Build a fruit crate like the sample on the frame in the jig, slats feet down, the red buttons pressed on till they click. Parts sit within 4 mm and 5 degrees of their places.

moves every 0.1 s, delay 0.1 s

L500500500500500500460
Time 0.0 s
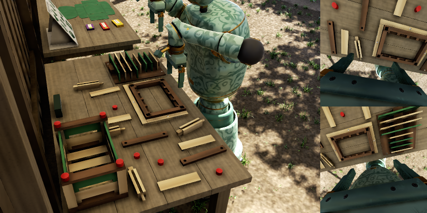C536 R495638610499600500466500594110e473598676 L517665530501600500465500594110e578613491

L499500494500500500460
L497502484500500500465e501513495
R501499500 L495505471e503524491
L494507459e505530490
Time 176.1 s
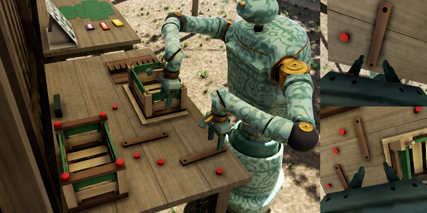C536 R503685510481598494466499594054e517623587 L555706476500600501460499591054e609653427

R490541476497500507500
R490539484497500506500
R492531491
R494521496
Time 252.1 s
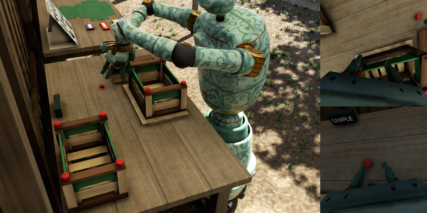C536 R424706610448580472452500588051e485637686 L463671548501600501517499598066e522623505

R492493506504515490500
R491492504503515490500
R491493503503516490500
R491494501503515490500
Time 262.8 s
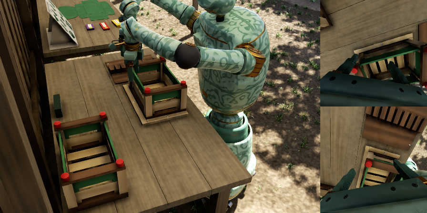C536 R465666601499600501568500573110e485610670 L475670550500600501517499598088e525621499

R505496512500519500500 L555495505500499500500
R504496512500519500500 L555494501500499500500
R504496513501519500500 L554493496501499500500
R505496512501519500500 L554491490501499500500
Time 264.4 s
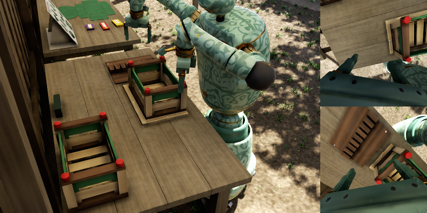C536 R472661622501600504596501472110e494614689 L521655503496600502511499599088e578618459

R504499513500519500500
R504499513500519500500
R504498514501519499500
R504498513501518499500e508501509
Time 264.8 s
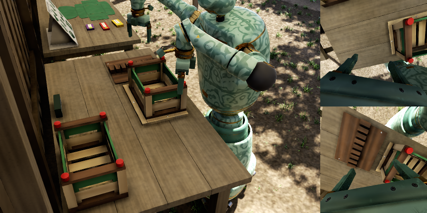C536 R473661628502600504582501442110e496616693 L520654500496600501511499599088e579618458

R505499513501518500500
R505499513500519500500
R504498513500519500500
R504498513501518499500
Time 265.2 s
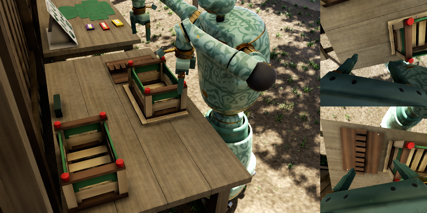C536 R475660634503600503562500421110e500618698 L520654500496600501511499599088e579618458

R504499514501519499500
R504499513500519500500
R505499513500519500500
R505498515501518499500
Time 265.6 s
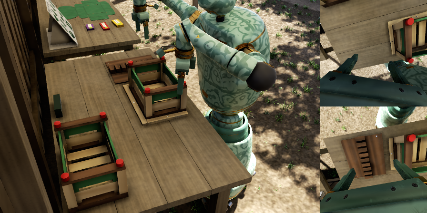C536 R477660640505600502537500407110e503621702 L520654500496600501511499599088e579618458

R505498516501517499500
R505498517500514500500
R505498516500509500500
R503499510
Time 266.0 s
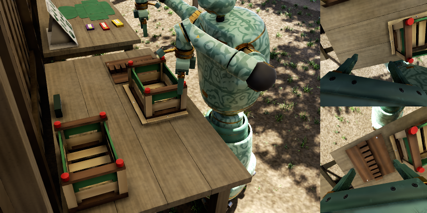C536 R479659646506600501516500401110e507625707 L520654500496600501511499599088e579618458

hold
hold
hold
R501499500
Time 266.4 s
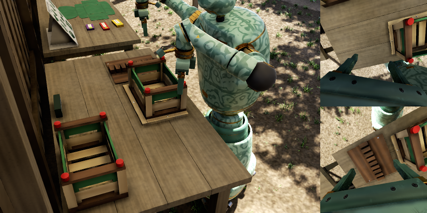C536 R479659648506600501513501401110e509627708 L520654500496600501511499599088e579618458

hold
hold
hold
hold
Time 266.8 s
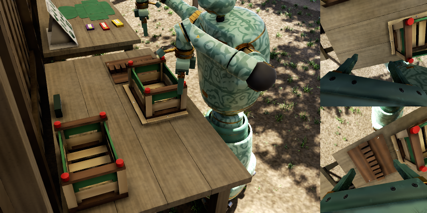C536 R479659648506600501513501401110e509627708 L520654500496600501511499599088e579618458

hold
hold
hold
hold
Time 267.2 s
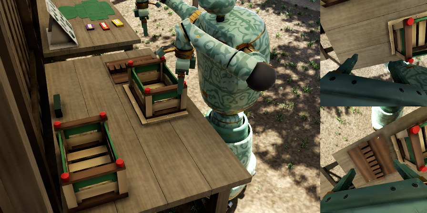C536 R479659648506600501513501401110e509627708 L520654500496600501511499599088e579618458

done
